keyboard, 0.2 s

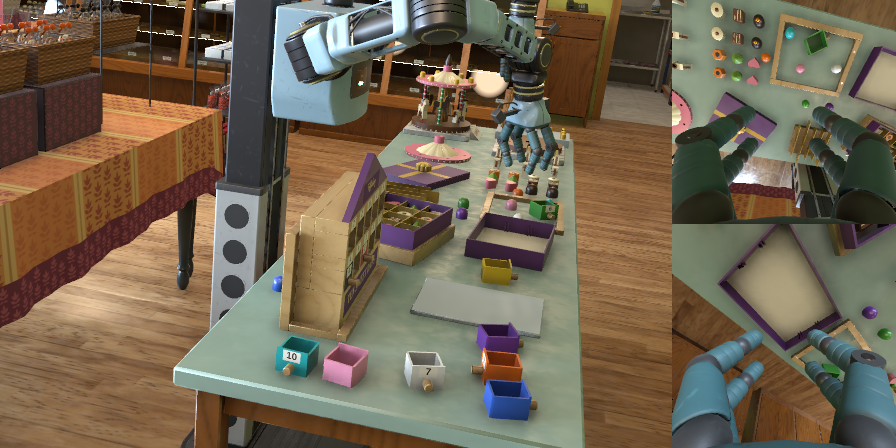R 421 394 1673, 14 99 9, -55 0 84, 42, tips 19 -28 131, 19 30 131, -19 30 131, -19 -30 131. L 443 267 2016, 0 100 0, -6 0 -100, 54, tips 19 35 131, 19 -35 131, -19 -35 131, -19 35 131. Base. Camera 582, 3 32 95, 100 -9 0

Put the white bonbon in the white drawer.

R> d12 f24 w41 i1 q11 l2 x11 thumb 0 5 -2 index 0 -6 -2 middle 0 -6 -2 ring 0 6 -2
